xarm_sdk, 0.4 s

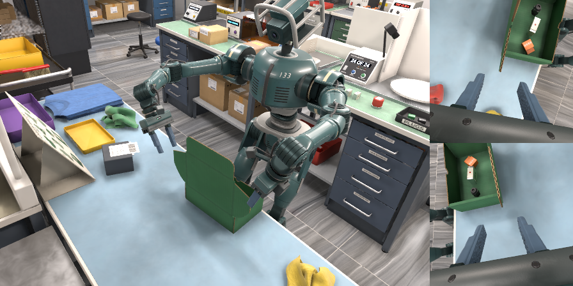R 595 -118 1035, 4 54 -84, 100 -6 1, 52. L 623 293 1068, -2 -34 -94, -100 7 0, 55. Base. Camera 1259 632 1726, -65 -52 -56, -64 76 4
right.set_servo_cartesian([594.8, -117.9, 1034.7, 179.5, -32.9, 86.9])
right.set_gripper_position(401)
left.set_servo_cartesian([623.5, 292.9, 1067.6, -179.8, -20.2, -93.9])
left.set_gripper_position(423)
base.move(0.0, 0.0, 0.0)

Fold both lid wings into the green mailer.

right.set_servo_cartesian([601.5, -81.8, 1009.5, 179.6, -32.9, 87.2])
right.set_gripper_position(346)
left.set_servo_cartesian([624.6, 263.1, 1044.0, -179.8, -20.1, -93.6])
left.set_gripper_position(347)
base.move(0.1, 0.0, 0.0)
